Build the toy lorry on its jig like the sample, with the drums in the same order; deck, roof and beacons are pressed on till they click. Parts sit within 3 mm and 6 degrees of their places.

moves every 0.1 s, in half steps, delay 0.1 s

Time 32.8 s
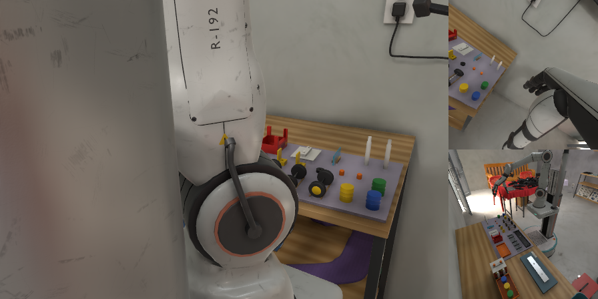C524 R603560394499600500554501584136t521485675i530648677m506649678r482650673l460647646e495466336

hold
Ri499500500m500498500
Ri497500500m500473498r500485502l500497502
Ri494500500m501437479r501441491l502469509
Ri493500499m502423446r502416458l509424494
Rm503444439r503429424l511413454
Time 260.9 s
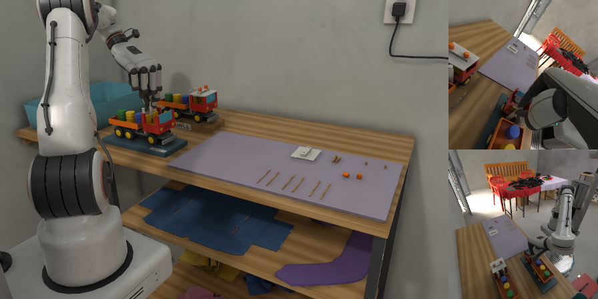C524 R439582531505600497582495443000t522553676i523578678m509564589r486561579l469560572e422508446

hold
hold
hold
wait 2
R498502495t501512497
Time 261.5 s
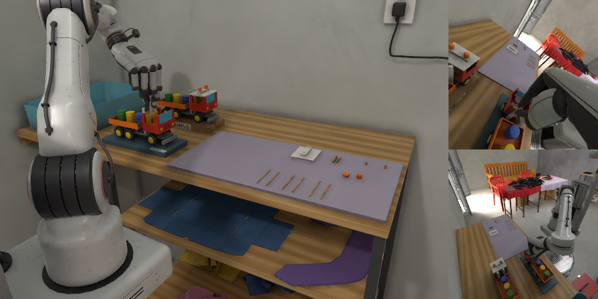C524 R439582531505600497582495443000t522553676i523578678m509564589r486561579l469560572e422508446

hold
R497502496
hold
hold
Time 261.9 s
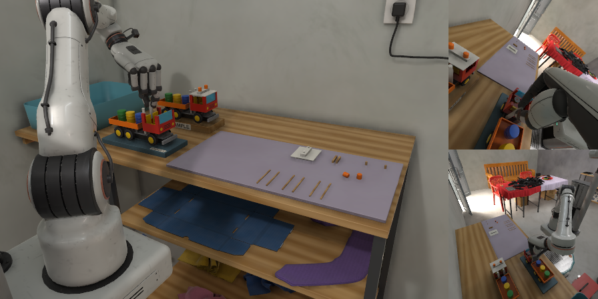C524 R439582531505600497582495443000t521554676i523578678m509564589r486561579l469560572e422508445

hold
R499504497
R499506497
R499510497
R499512497
R499498497
hold
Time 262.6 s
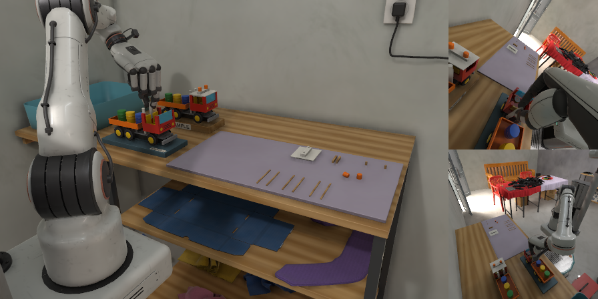C524 R439582531505600497582495443000t521554676i523578678m509564589r486561579l469560572e422508445

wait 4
R501502498
R501504498
hold
R501504498
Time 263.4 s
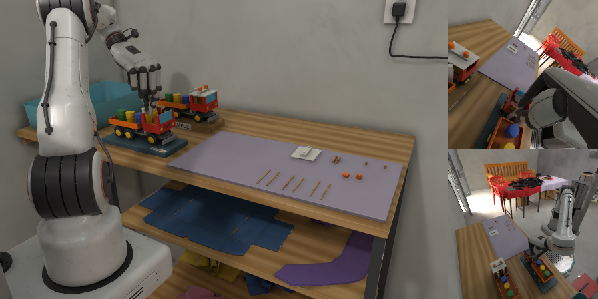C524 R439582531505600497582495443000t521554677i523578678m509564589r486561579l469560572e422508446

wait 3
R500506500
R501510503
R500512500
R501498498
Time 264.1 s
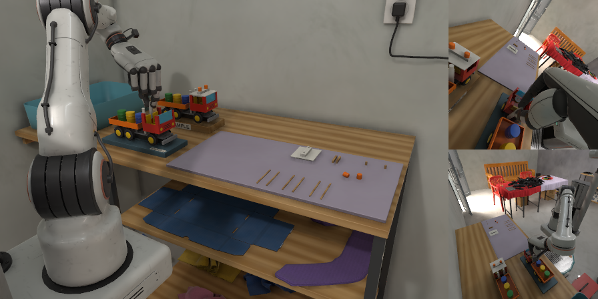C524 R439582531505600497582495443000t521554676i523578678m509564589r486561579l469560572e422508446

hold
hold
hold
hold
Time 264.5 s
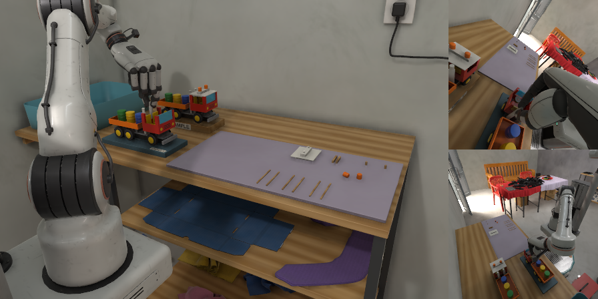C524 R439582531505600497582494443000t521554677i523578678m509564589r486561579l469560572e422508446

hold
R499496497
R499494497
R500494500
R499494502
hold
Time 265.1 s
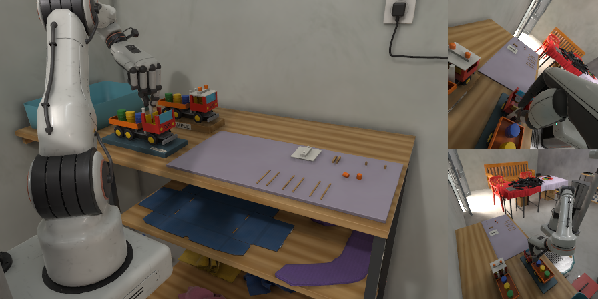C524 R438581532505600497582494443000t521553677i523578678m509564589r486561579l469560572e422508446

R501496498
hold
hold
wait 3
R499502497
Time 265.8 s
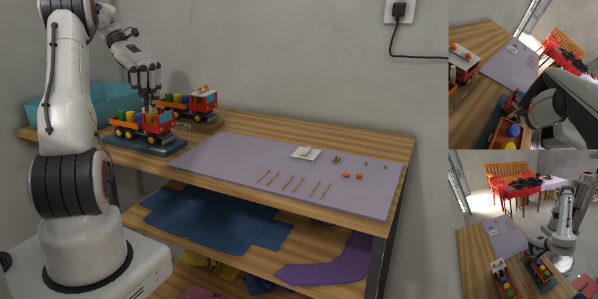C524 R438581532505600497582494443000t521553677i523578678m509564589r486561579l469560572e422509447

R499504497
R501506498
R501504498
R501506498t503512496
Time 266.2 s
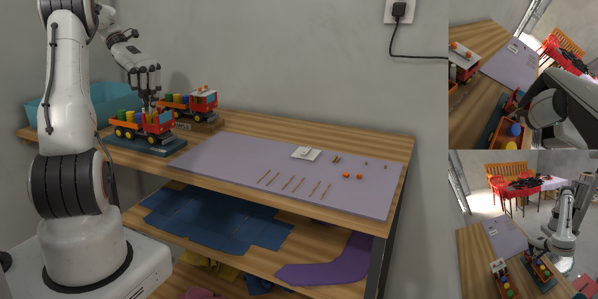C524 R438582532505600497582494443000t521553677i523578678m509564589r486561579l469560572e422509447

R501508498
R501508498
R500506496
R500504496
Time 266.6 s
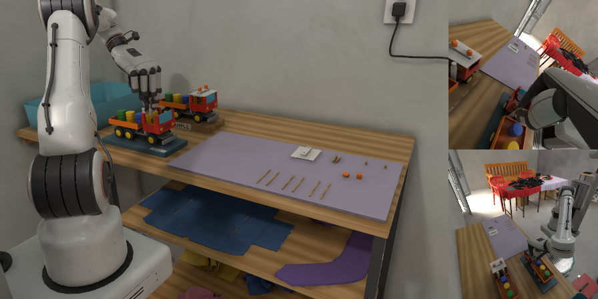C524 R438584532505600497582494443000t522553676i523578678m509564589r486561579l469560572e422509447

R501504498
hold
hold
hold
R500498496t501509497i501491497
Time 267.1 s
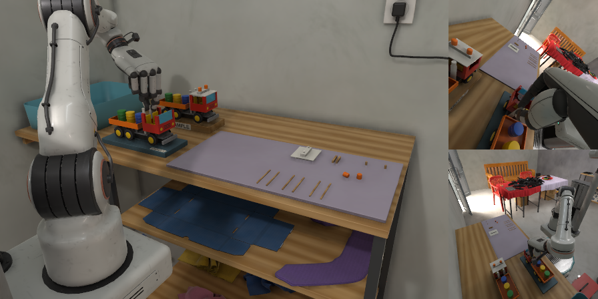C524 R438585532505600497582494443000t522553676i523578678m509564589r486561579l469560572e422509447

R500496496t500503499i500497499
R501496498t500499500i500501500
Rt500499500i500502500
Rt501498500i500502500
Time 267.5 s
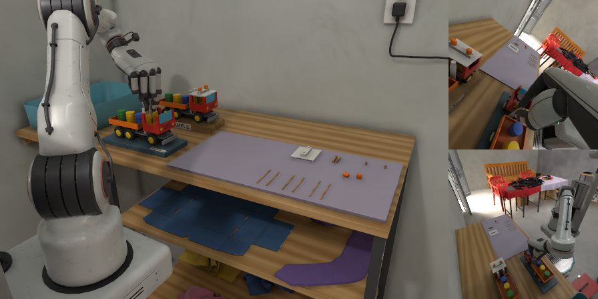C524 R438585532505600497582494443000t521552677i523579678m509564589r486561579l469560572e422509447

R501494498i500502500
R500486496t500495500i499505500m500499502r500499502l500499502
R500478496t499496500i499505500m500501505
R503472495t499498500m500500507r500497509l501497507
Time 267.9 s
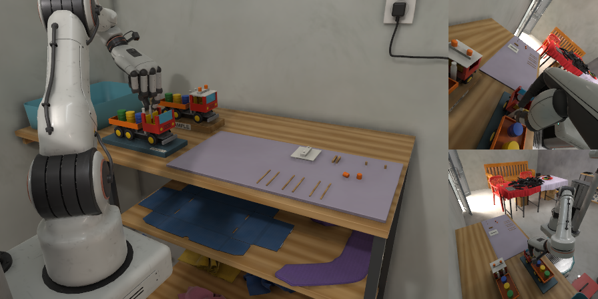C524 R438584532505600497582494443002t522550677i523582678m509564590r486561580l469560572e422509447

R510468494m500496508r500498506l502496507
R526474489m499498509r500496506l501498508
R542482484m499499507r500498505l501499505
R543492482502498501500m499502505l500501504
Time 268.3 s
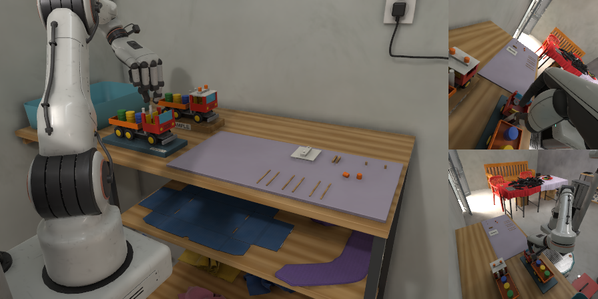C524 R441578531504600497582495443004t521547677i522586678m509560600r486557587l470555580e423507445

R530496486m500501503r500500503l501500502
R515498492r500501502l500500502
R505498496r500501502
hold
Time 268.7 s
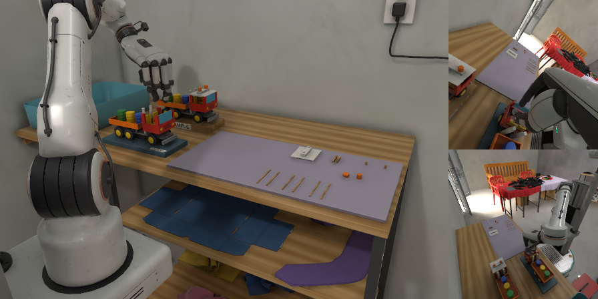C524 R448577529504600498582496444005t521548677i522586678m509562605r486556592l470556584e425505442

hold
hold
Rt500497501i499504501
Rt499483503i498521503
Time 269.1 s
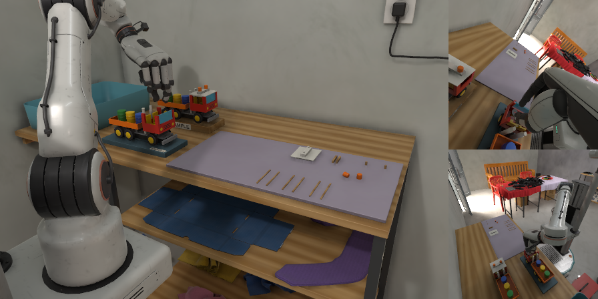C524 R448577529504600498582495444005t521547677i522586678m509562605r486557593l469556585e425505442

Rt500461503i498543502
Rt500447499i498548499
Rt501456496i501541495
Rt501473495
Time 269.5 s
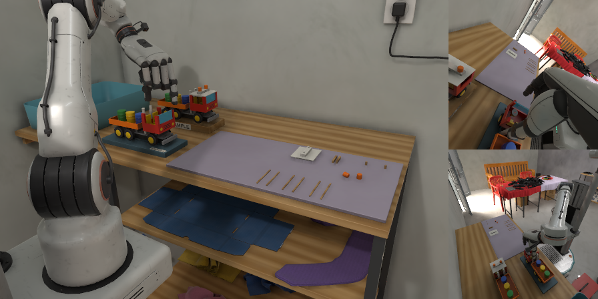C524 R448577529504600498582495444075t521502679i520633680m509562605r486557593l469556585e425505442

hold
hold
hold
R513490493
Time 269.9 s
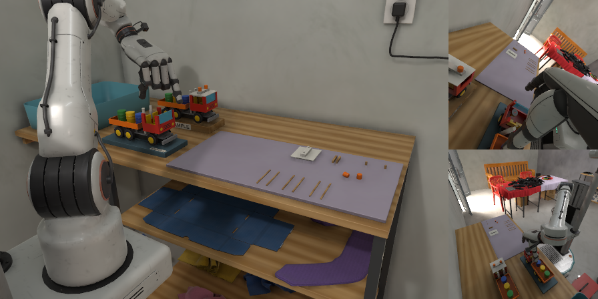C524 R448577529504600498582495444099t522485675i521647677m509562605r486557593l469556585e425505442

R529486488t500502501i500497501
R556494480t500508501i500491501
R579506474t500511501i500488501
R594516468t500513501i500488500
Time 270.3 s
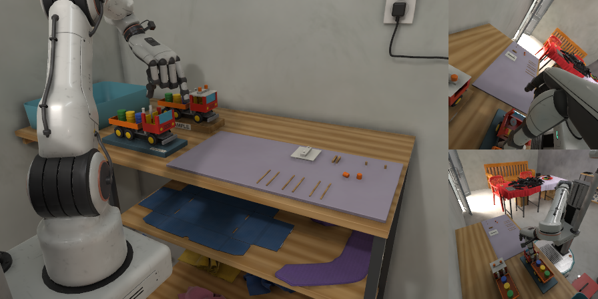C524 R456576526504600498582496444091t522488676i521639678m509562605r486557593l469556585e428503440

R597522465500498500500i500489500
R600522465500498500500i500489500
R600522465i500489500
R602524465502498501500t500502498i500489500
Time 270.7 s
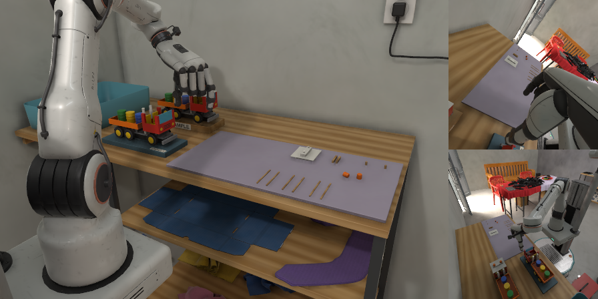C524 R478581519503600498583497444071t522501678i521624678m509562605r486557593l469556585e434500434

R597524465t500508499i500489497
R600522465t500511499i500488490
R600522465501500498500t499511500i501488482
R599524466t500512500i502489482
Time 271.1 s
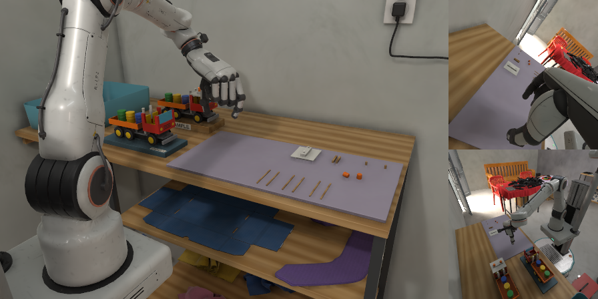C524 R499587512501600498584498445054t522509676i522608671m509562605r486557593l469556585e440499430

R600526465500498500500t500512497i502490489
R600524465t500511490i502490496
R599522466t501512481i501494499
R599522466503498499500t501509482i500495500
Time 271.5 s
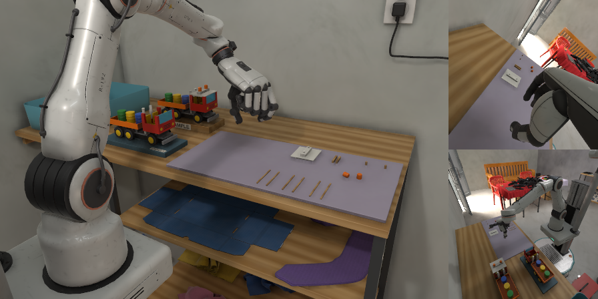C524 R521593505499600498584500446033t522525670i524595657m509562605r486557593l469556585e447499430

R599524466t501511488i500497500
R599526466t501510495
R596532467t501509499
R587540471501498498500
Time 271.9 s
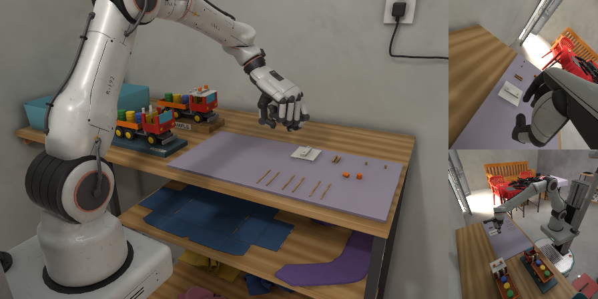C524 R543599498498600499585501447017t523538655i524591657m509562605r486557593l469556585e456502430

R574546476
R544544485t500501500
R520536492
R504518497t500499499i500497499l501500499
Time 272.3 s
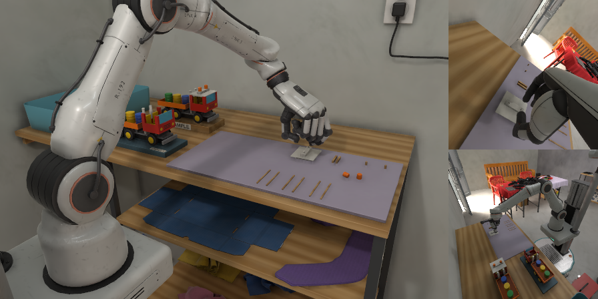C524 R556609494498600500585502447013t524542655i525591657m509562605r486557593l469556585e464507432

R500504500t501500500i500499500l501500500
hold
Rt500501500
Rt500501500
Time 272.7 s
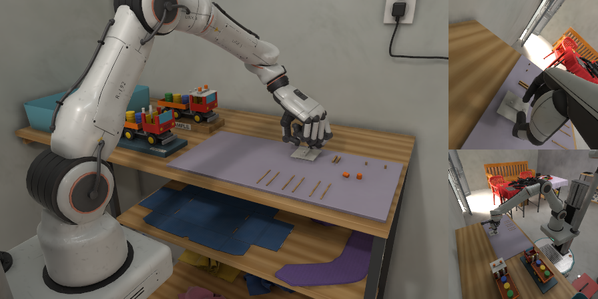C524 R556611494499600500585501447013t524542655i525590657m509562605r486557593l470556585e465507433

hold
hold
R498498499
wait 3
R507506504
R512516507
R509524505
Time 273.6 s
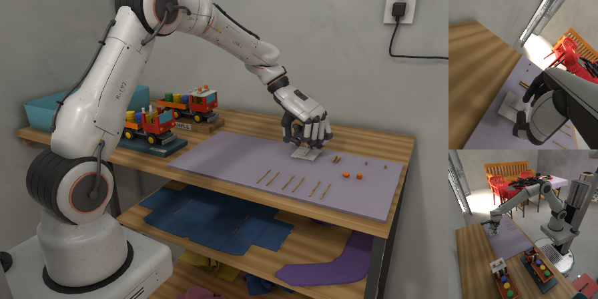C524 R557612495499600500585501447012t524543655i525590657m509562605r486557593l470556585e465508434

R502524501
R500514500
R499504497500500500500
hold
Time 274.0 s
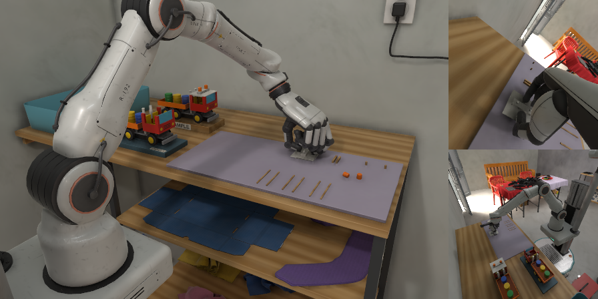C524 R558616495499600500585501447012t524543655i525590657m509562605r486557593l470556585e467510436

hold
R500500500
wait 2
R498502499i500501500
Rt500502500i500497500
Rt500505500i500495500
hold
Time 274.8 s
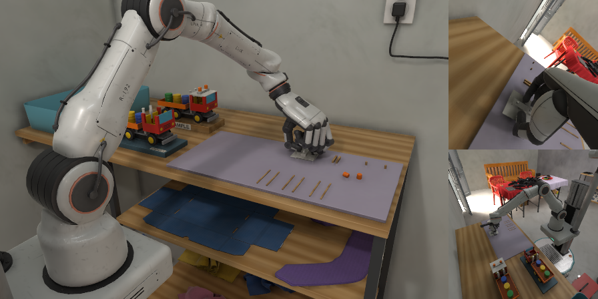C524 R558616495499600500585501447011t525544655i525589656m509562605r486557593l470556585e467510436

Rt500504500i501496501
Ri501496501
Rt500502500i501496501
Rt500503500i500495500
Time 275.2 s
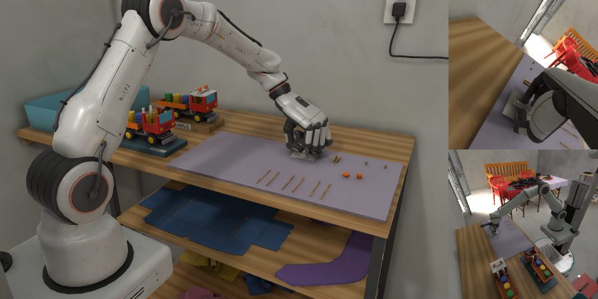C524 R558616495499600500585501447003t525548655i526584657m509562605r486557593l470556585e467510436

Rt500499500i499501500
Rt500501499i500498499l500500499
Rt500503498i500496498m500500496r500501497l500500497
Rt501505498i501494498r500500496l501500496
Rm500500495r500500496l501501496
Rt501506498i501495498m500500495r500500496l501501496
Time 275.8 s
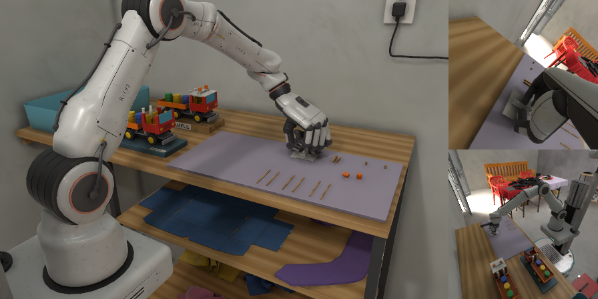C524 R558616495499600500585501447002t524549654i526582656m509562602r486557591l470556582e467510436

Rr500500496l501501496
Rt500505498m500500496r500501496
R498498499m500500496r500501496l500501497
R499494497m500500496r500501496l500501497
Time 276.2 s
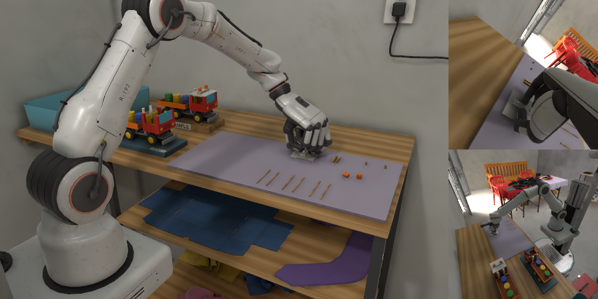C524 R558616495499600500585501447001t525550654i526582656m509562597r486557586l470557578e467510436

R499490497m500500496r499501496l500501497
R499484497m500500496r499501497l500501497
R501484498
R501484498i501494498m500502498r500502498l500501498
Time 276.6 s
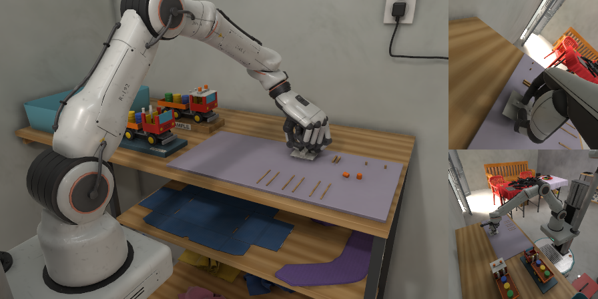C524 R558615495499600500585501447001t524550654i526582656m509562591r486558581l470558574e467509435

R498486499
R498490499
hold
hold
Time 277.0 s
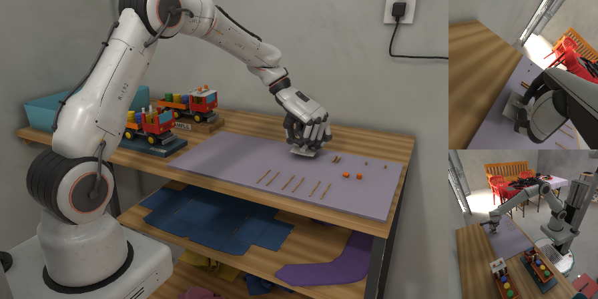C524 R558612495499600500585501447002t524549654i526581656m509564589r486560580l469559572e466509435

R487494500
R470492502
R443492506
R420496510
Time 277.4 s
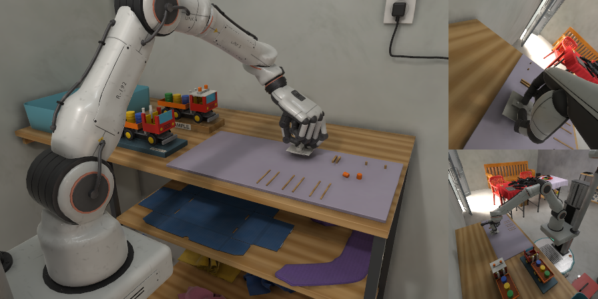C524 R554612496499600500585501447002t524549654i526581656m509564589r486560580l469559572e465508434

R403496512498502499500
R396494513
R398488514
R399480517
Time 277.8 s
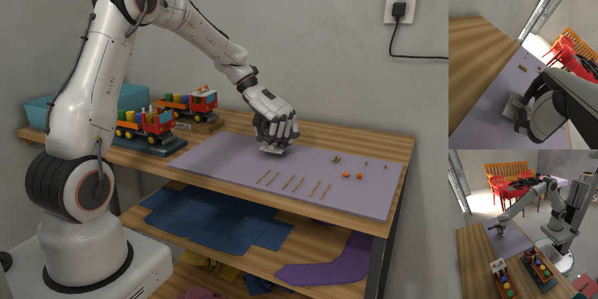C524 R533611498500600499584499446002t524549654i526581656m509564589r486560580l469559572e455503432

R399472519499500502500
R402466523499502502500
R404462524499502502500
R406456523
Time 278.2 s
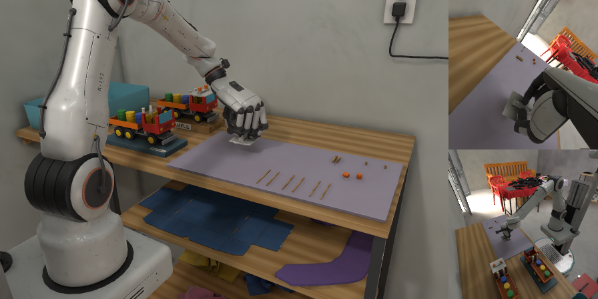C524 R511604503501600499584498446002t524549654i526581656m509564589r486560580l469559572e446499429

R406454525499500502500
R410454525
R407454526499502502500
R407452526
